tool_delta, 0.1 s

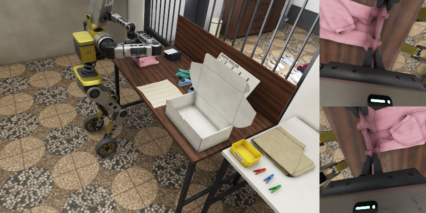R -111 940 1741, -7 99 12, 86 0 51, 8. L -168 941 1835, 7 99 -12, -86 0 -51, 7. Base. Camera 1824, 5 64 76, 100 -8 0

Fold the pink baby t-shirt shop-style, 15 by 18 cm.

R502517494500500500501 L501483494500500500499 B500500500
